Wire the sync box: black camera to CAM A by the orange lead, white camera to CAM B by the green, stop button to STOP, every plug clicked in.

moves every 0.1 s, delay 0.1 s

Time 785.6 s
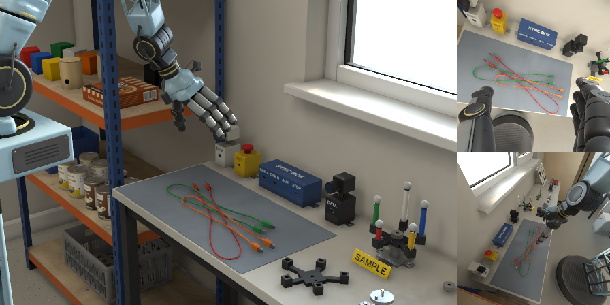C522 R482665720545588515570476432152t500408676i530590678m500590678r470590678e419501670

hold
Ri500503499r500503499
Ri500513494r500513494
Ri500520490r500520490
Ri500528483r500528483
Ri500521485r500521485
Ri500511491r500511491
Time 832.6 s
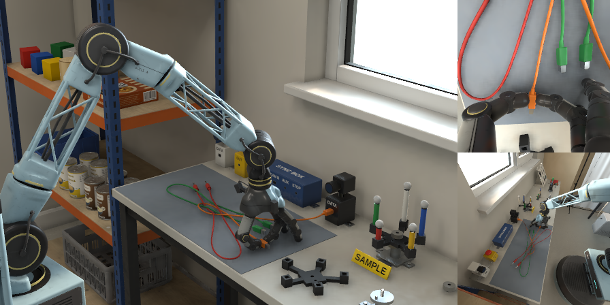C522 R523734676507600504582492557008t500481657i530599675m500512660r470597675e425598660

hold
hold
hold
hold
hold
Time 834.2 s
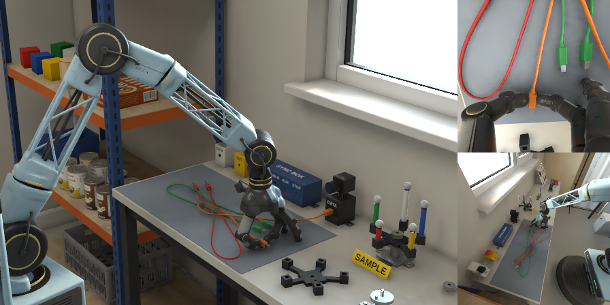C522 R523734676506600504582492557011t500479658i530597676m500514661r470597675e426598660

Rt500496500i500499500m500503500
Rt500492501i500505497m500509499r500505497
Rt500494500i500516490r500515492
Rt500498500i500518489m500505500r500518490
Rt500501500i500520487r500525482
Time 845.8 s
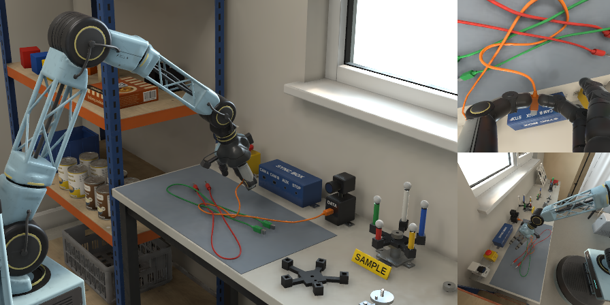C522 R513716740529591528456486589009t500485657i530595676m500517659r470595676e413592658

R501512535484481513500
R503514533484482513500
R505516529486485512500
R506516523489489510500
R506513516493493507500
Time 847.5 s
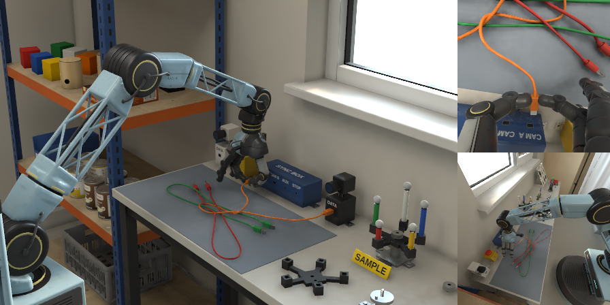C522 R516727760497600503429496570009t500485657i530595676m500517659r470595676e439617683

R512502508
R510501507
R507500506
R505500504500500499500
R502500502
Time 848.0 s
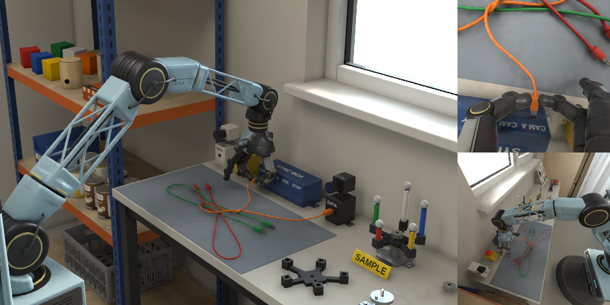C522 R521727764497600501430497571009t500485657i530595676m500517659r470595676e443623687

hold
hold
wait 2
R501500501
R502499502
R503500503
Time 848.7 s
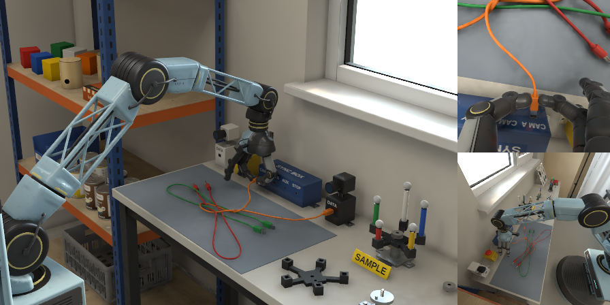C522 R522728764498600501430498571009t500485657i530595676m500517659r470595676e443623688

R503500503
R502500503
R502500504
R502499504
R502500505
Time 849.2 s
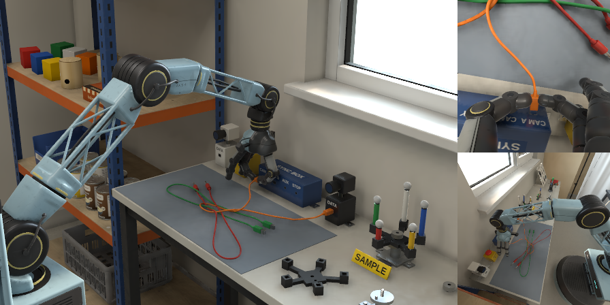C522 R523728766498600501430498571009t500485657i530595676m500517659r470595676e444625689

R502499505
R502500505
hold
hold
R501500502t500508496m500486493
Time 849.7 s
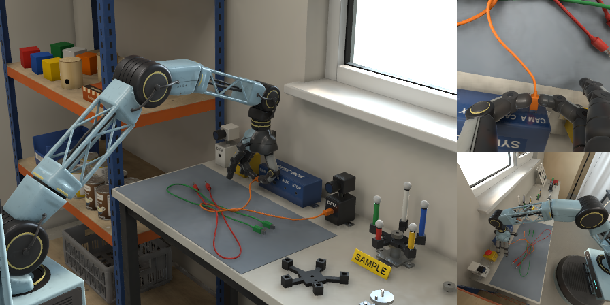C522 R523727766498600501430498571009t500485657i530595676m500517659r470595676e445626690

R501500501t500503499m500495498
R500500500t500499500m500499500
R500501499m500501500
R498501499t500499500
R496500498500501500500m500501499
R493498497501502500500t500497499m500502499
R492498496501503500500t500497499m500503499
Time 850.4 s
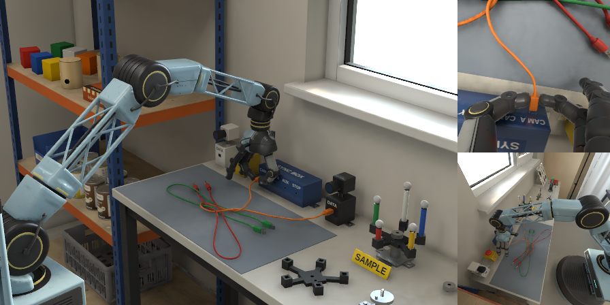C522 R523728766498600501430498571013t500482658i530595676m500519660r470595676e444625689

R493498496t500497499
R495500498501502501500t500499500m500501500
Rm500499500
R500500499500500500500t500499501i500505498r500505497
Rt500498501i500515492m500499501r500516491
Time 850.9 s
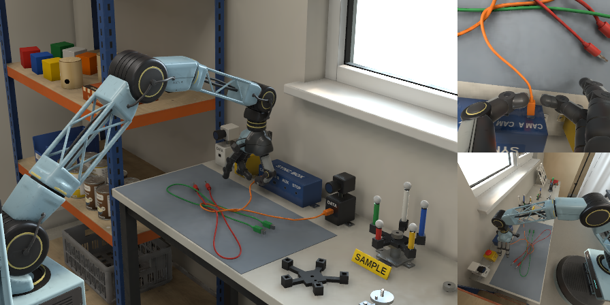C522 R520727765497600503433496574018t500480657i530595676m500521659r470595676e442622687

Ri500517491r500520488
Ri500516490r500519488
Rt500504500i500517487m500497500r500516488
Rt500505500m500495500
Rm500495500r500506495
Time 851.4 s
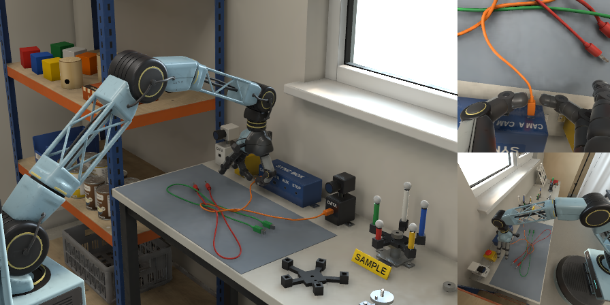C522 R520727765498600502432497574018t500478658i530616664m500520660r470619662e442622687

Rt500504500m500495500
Rt500498500m500495500
Rt500498500m500495500
Rm500495500
Rm500495500
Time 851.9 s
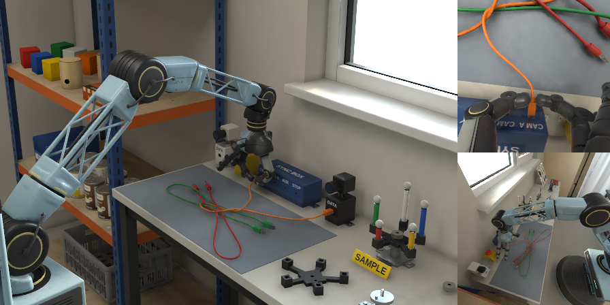C522 R520727765498600502432497574007t500481658i530624657m500512660r470625657e442622687

Rt500503499m500497499r500499501
Rt500506498i500495505m500494496r500494505
Rt500507497i500493506m500493495r500493506
Rt500506497i500493506m500493496r500492506
Rt500506498i500492506m500492496r500492506
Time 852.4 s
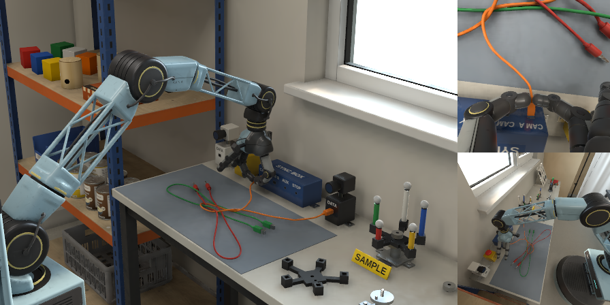C522 R520727765498600502432497574001t500484657i530621660m500508659r470620660e442622687

Rt500507497i500492506m500490495r500492506
Rt500508496i500492506m500488493r500492505
R500500500t500509496i500492505m500486492r500492505
Rt500511494i500492505m500484490r500492505
Rt500512494i500493504m500482489r500492505
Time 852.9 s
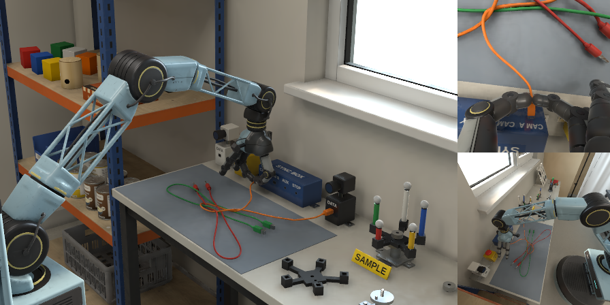C522 R520727764498600502432497574000t500485657i530609669m500507659r470608669e442622687

R501500501t500509496i500493504m500487492r500492505
R501500502t500506497i500494503m500491495r500491504
R503500503i500495502m500490495r500494503
R504500504t500508496m500488493
R505500505t500509495i500496501m500486492r500498501
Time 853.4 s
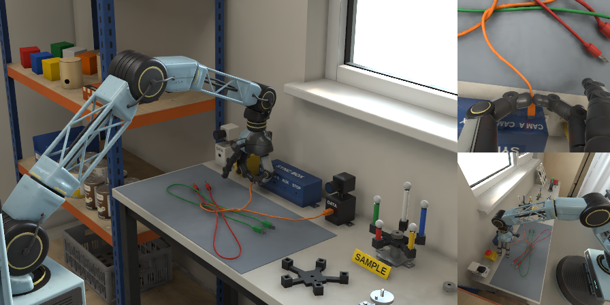C522 R520727764497600502432497574000t500485658i530599675m500507660r470596676e442622687

R506500506t500510494i500497501m500485490
R507500508t500511494m500483489r500499500
R508500508t500512493m500481487
R508500508
R507500506
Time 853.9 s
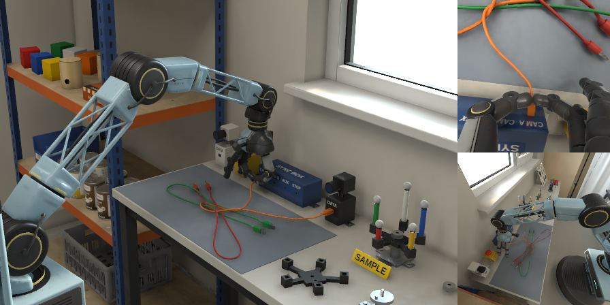C522 R521727766497600502433497574000t500486658i530595676m500507660r470594676e443623688

hold
hold
R506501505m500481488r500501500
R505501504t500507495i500507497m500489492r500508496
R504501503t500497499i500517491m500503497r500517491
R502500501t500491502i500522487m500513500r500522487
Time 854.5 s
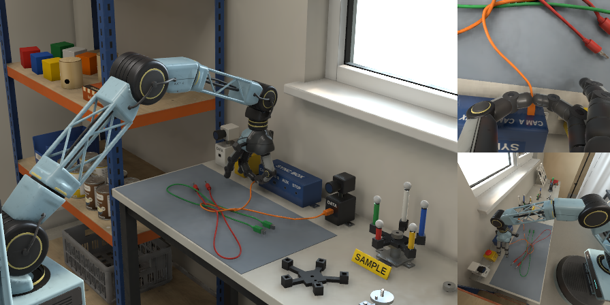C522 R521727766497600502433497574000t500486658i530596675m500507660r470596676e443623688

R500500500t500489502m500515501r500520487
R498499499t500489502i500515489m500514501r500515489
R498497498t500494499m500506500
R498492497t500499499m500501500
R496486495501501499500r500503497
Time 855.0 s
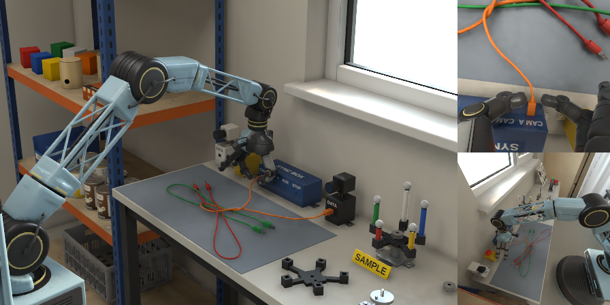C522 R521726766498600502432497574026t500475659i530623659m500523660r470622659e443622688

R493480492503503498500
R490476485506506495500
R488477479509508492500
R487480474512511490500
R488483472515513489500
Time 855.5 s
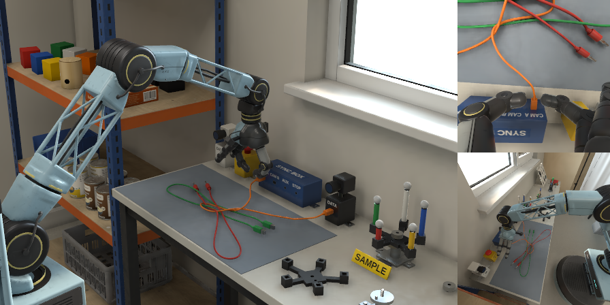C522 R517718760505599510437495578024t500475658i530624657m500522660r470622659e434611679

R490488468516515489500
R490489463518517489500
R491492458518520491500
R493494453518522493500
R495497451516523497500
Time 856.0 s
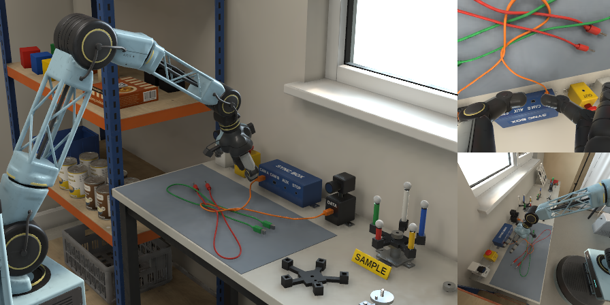C522 R512711744528590532459481589024t500475658i530624657m500522660r470622659e414592658

R497499449514524501500
R499502449511525505500
R501504451508525509500
R503507454505525513500
R506508457502524515500
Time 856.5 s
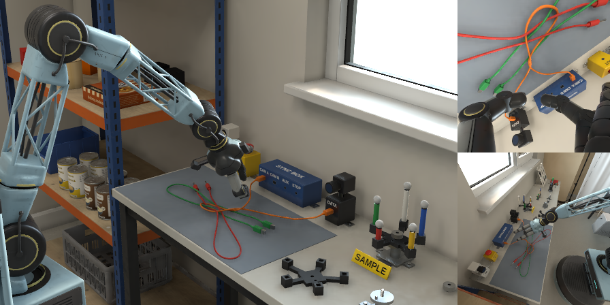C522 R511711719541583537500460591024t500475658i530624657m500522660r470622659e403586645

R508511462500523517500
R510512466498523519500
R512516472496522519500
R514518479495520518500
R515519486495517516500e530516526
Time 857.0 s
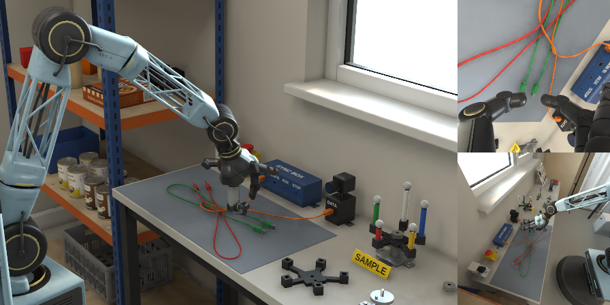C522 R515716700528593524547465581024t500475658i530625657m500522660r470622659e407587648

R515518491496514513500
R511515497497509508500
R508511499498505504500
R504505501
R502501501
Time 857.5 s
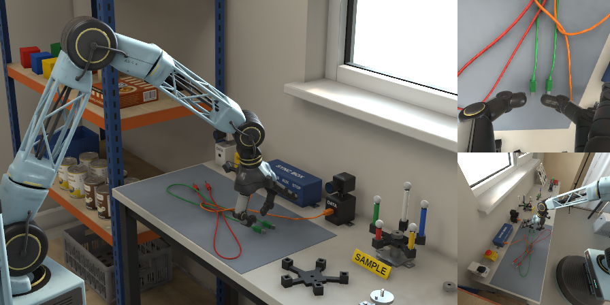C522 R521725696513598514568481570024t500475658i530625657m500522660r470622659e419594657

R500500500500500500500
hold
hold
R500503501
R499506502499500501500
R498511503498500502500
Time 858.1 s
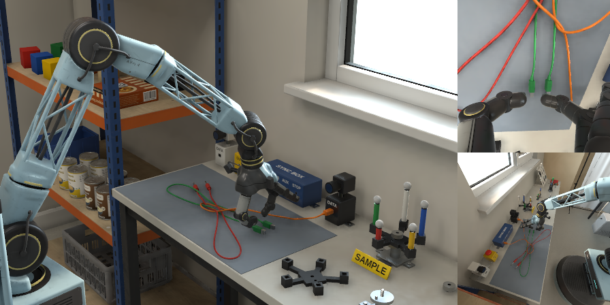C522 R521726696513598513569481570024t500475658i530625657m500522660r470622659e420594658

R497514504498499502500
R498516503
R498515502
R499513501
R499510500500500500500
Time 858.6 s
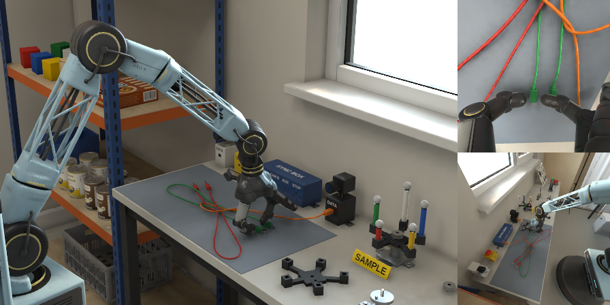C522 R520733697511599511569484571024t500475658i530625657m500522660r470622659e423597661

R500506500
R500503500
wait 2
Rm500501502
Rt500503500m500499501r500503497
Rt500505500m500497501
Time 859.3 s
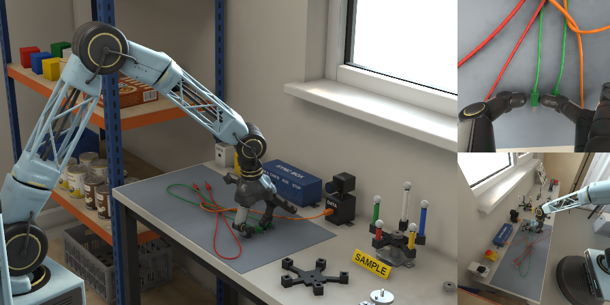C522 R520735697511599512569484571022t500475658i530625657m500521659r470622659e424597661

Rm500496501
Rt500504500r500503497
R500502500t500504500m500496501
Rm500496501
Rt500504500m500496501
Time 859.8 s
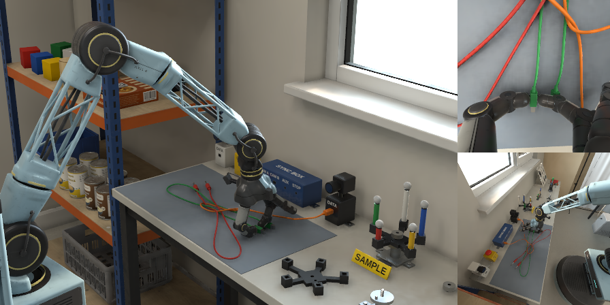C522 R520735697511599512569484571011t500481658i530625657m500516659r470621660e424597661

Rt500500499m500499500
Rt500501498i500497503m500497498r500502499
Rt500503497i500493506m500494496r500497502
Ri500493506r500493506
Rt500504498i500492506m500494497r500492506
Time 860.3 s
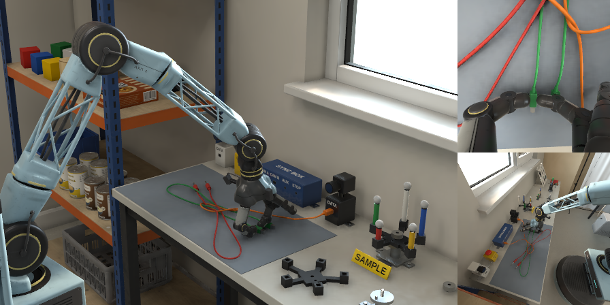C522 R520735697511599512569484571009t500482657i530620661m500514659r470619661e424598661

Ri500492506m500494498r500492506
Ri500492506r500492505
Ri500492505r500492505
Ri500492505r500492505
R500500500t500504498i500493504r500492505
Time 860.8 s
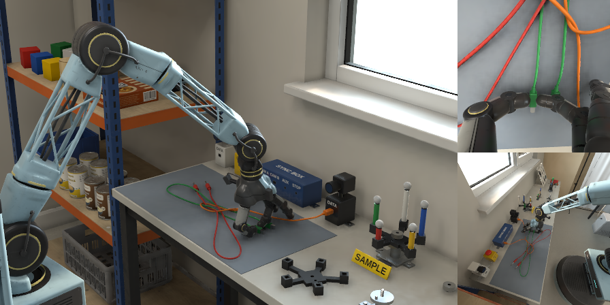C522 R520735697511599512569484571008t500482657i530608670m500514659r470607670e424598661

R500497500i500493504r500492504
R501493499
R501488497499501500500i500495502m500493497r500496502
R501486492500503500500r500495502
R501488484500506500500i500497501
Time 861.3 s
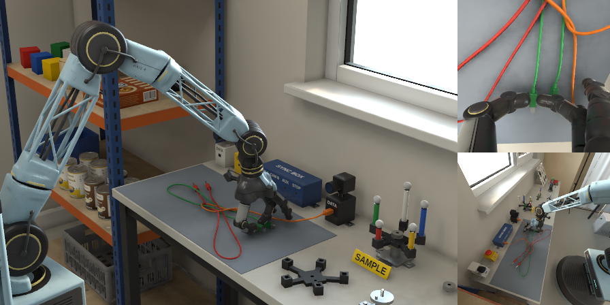C522 R520732697511599511569485570008t500482657i530599675m500514659r470599675e423597661

R502492474500508500500i500496502
R502497468500510501500
R502500466500511501500
R502505470500509500500
R501508479499507500500
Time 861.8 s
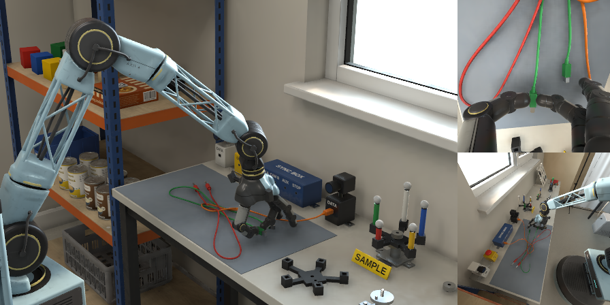C522 R521729683512599510580485559008t500482657i530595676m500514659r470595676e421594657

R500512489
R500513496
R500510498
R500504499
R500501500
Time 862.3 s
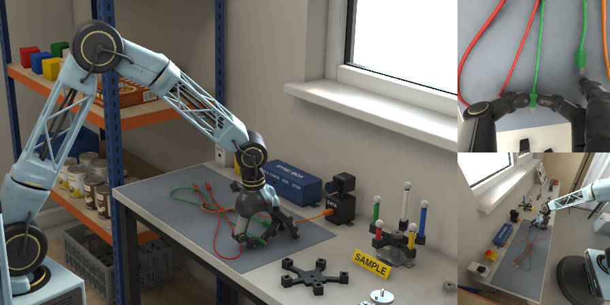C522 R521734679512599508582485555008t500482657i530594677m500514659r470595676e423595656

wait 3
Rt500503499m500496498
Rt500501500m500499500
Rt500499500m500501500
hold
Rt500499499m500500499
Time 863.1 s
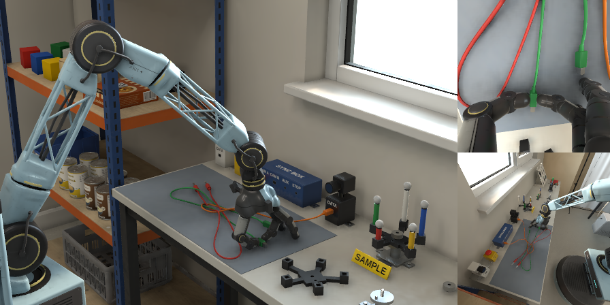C522 R521735679512599508582485555011t500481658i530594677m500515660r470595676e423596657

Rt500498500m500501500
Rt500496500m500504500
Rt500494500i500513493m500507500r500512494
Rt500496500i500519490m500505500r500520489
Ri500519489r500520488
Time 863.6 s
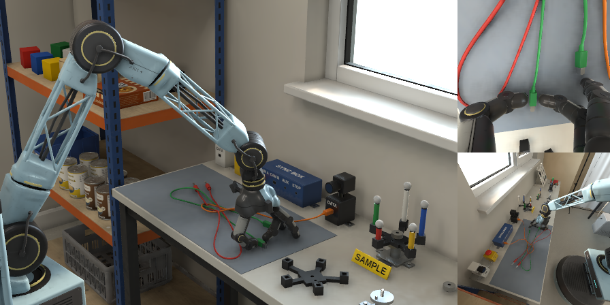C522 R521734679512599508582485555020t500477657i530601673m500520659r470601673e423596656

Ri500515490r500516489
Rt500500501i500511491r500511491
Ri500509492m500501501r500507494
R500499500i500505496r500504496
R500497500i500504496
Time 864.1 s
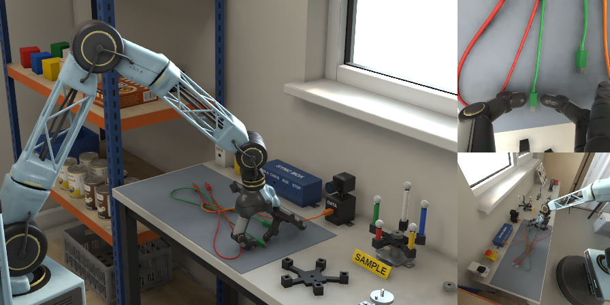C522 R521734679512599508582485555023t500476658i530621660m500522660r470623659e423595656

R500493500i500504496
R499490500501500499500r500501499
R499487498502500497500
R499487497503500495500
R499489497503500495500
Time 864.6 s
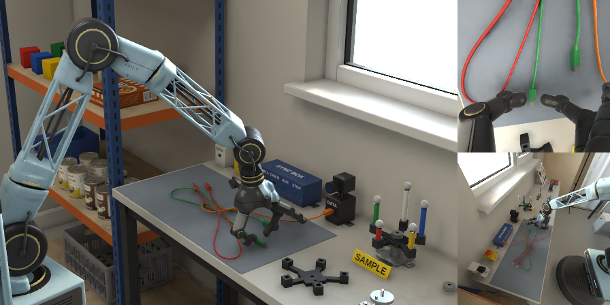C522 R521730678515598510582482555023t500476658i530625657m500522660r470624657e420594655

R498492497503500496500
hold
R500498499501500499500
hold
hold
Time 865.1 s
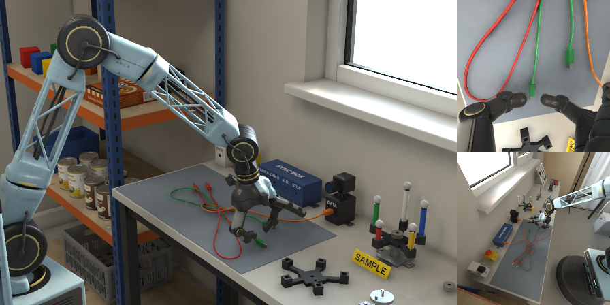C522 R521727678520597513580476554023t500476658i530625657m500522660r470624657e416591651

R499501500t500501500m500499500
R498502501t500504500m500495500
R497503501t500505500
R497504501501500499500m500495500
R497505500t500504500m500495500
R496505500t500503500m500495500
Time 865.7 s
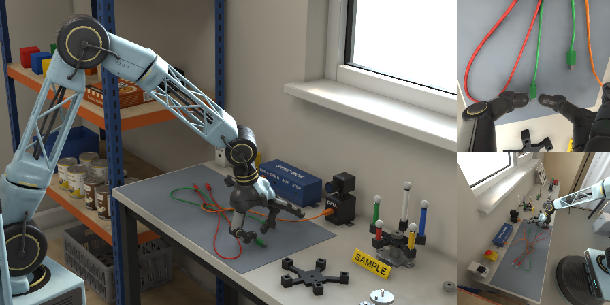C522 R520728678520597514580476554014t500480658i530625657m500517660r470624657e416591651

R496505501t500504500
R496505501t500499499m500499499
R497506501500500499500t500503498i500498502m500494497r500498502
R498506501t500501500i500500501m500499500r500501500
R500506502t500501500m500499500r500500501
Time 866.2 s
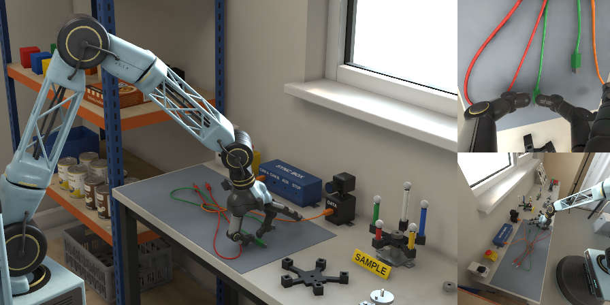C522 R518731678521597514580475554006t500482658i530625657m500512659r470624657e416591651

R503505502t500504498i500496504m500495498r500495504
R505503503t500502500i500499500m500502501r500499500
R507502504i500501499m500504503r500503497
R508501505t500500501i500503497m500507504r500506494
R508501506501500500500m500507504r500503497
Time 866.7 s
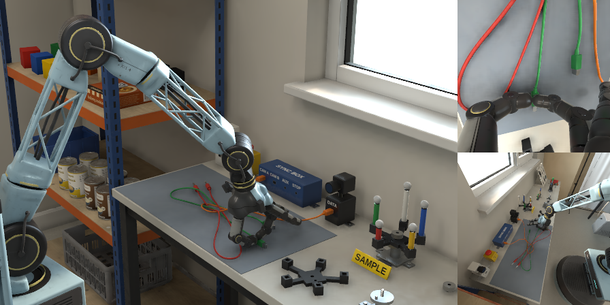C522 R520733679522597514580474554000t500485657i530623659m500509657r470619662e418592652

R508502506502500498500m500506504r500503497
R507504505503500496500m500504503r500503497
R506503504503500495500m500499500r500506494
R504502503503500495500t500500501i500498502m500495497r500505496
Rt500501500i500493506m500491495r500501499
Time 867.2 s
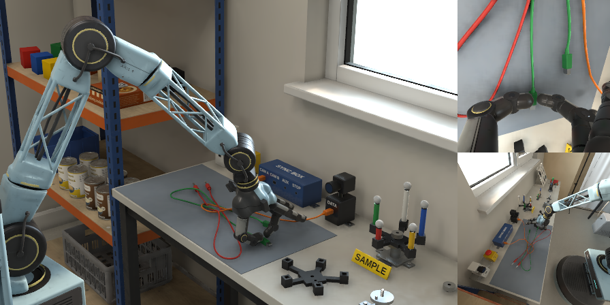C522 R523733682525595517579469553005t500487655i530625657m500516661r470618663e419593652

Rt500502500i500493506m500491495r500496503
Rt500498503i500502498m500502501r500505496
Rt500497504r500509492
Rt500496504
Rt500500503m500497501r500505495
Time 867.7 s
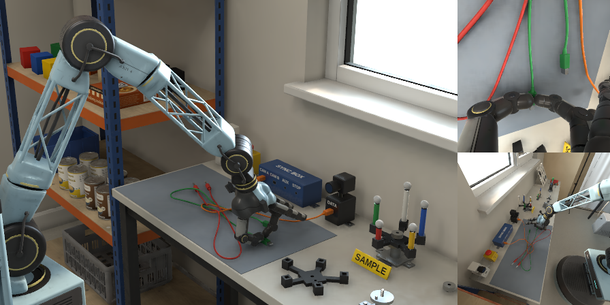C522 R524732682528594519578466553000t500488655i530622659m500511659r470619662e419592651

Rt500502503
R500503500500499500500t500502502m500495500
R498503499500498500500t500502502
R497503498500497500500t500497502m500499500
R495502497501497500500t500499501i500497503m500496498r500503497
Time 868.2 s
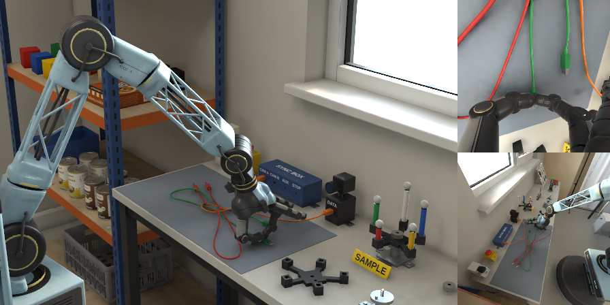C522 R523732682528594519577466554000t500490656i530624657m500509661r470619662e418592650

R494502497501497500500i500494505r500501499
R495502497500497500500i500493506r500499500
R497502498i500492506
Ri500492506r500501499
Rr500503498
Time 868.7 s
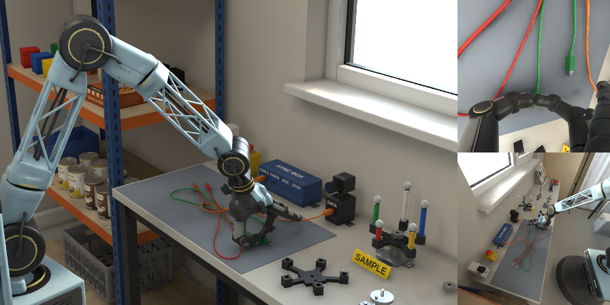C522 R521733681527594520575466557000t500489657i530617663m500509660r470614666e418591648

Ri500496503
hold
hold
R501502501500499501500t500499500i500503498m500499499r500503498
R502503502500498501500t500496501i500509493m500504500r500505496
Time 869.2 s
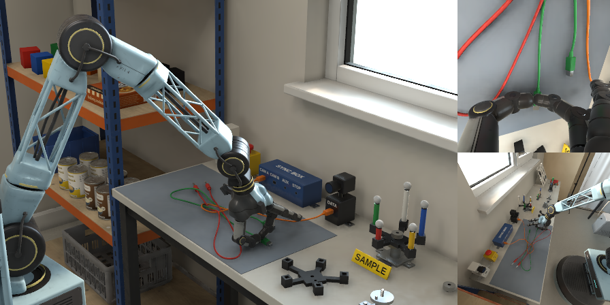C522 R521733680527594521575466557000t500489657i530611668m500508660r470616664e418591648

R504504503498496503500t500494501i500513490m500507501r500506495
R506504505496495505500m500508502r500506494
R508504506494495507500i500506495m500507502
R508504506492496509500m500507503r500503497
R508505506490496510500t500499500m500507504r500503497
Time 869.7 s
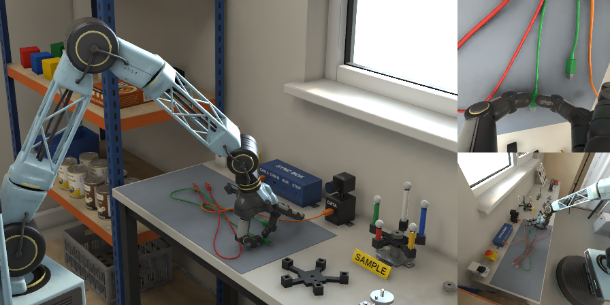C522 R523734682520596518573473563006t500483658i530624657m500512657r470621661e422594651

R507507506490495511500m500507505r500503497
R506509505492495509500m500507506r500503497
R504509504494495506500m500505504r500505495
R502506502496497503500t500504498i500498501m500496498r500504496
Rt500504499i500495504m500493496r500501499
